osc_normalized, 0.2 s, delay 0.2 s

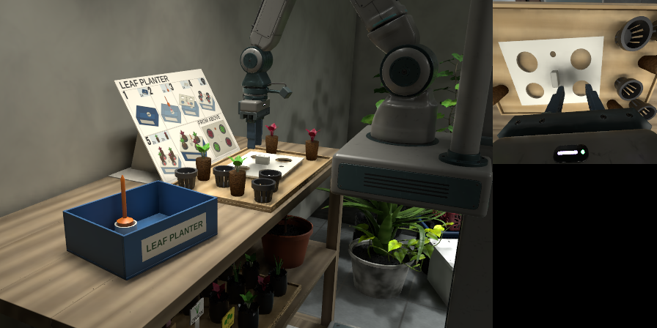R 446 -9 95, 0 1 -100, -7 100 1, 40. Base. Camera -67 1150 404, 40 -87 -28, -91 -42 1

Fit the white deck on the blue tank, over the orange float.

[-0.011, -0.069, -0.051, 0.004, 0.000, -0.011, 0.26, 0.000, 0.000, 0.000]
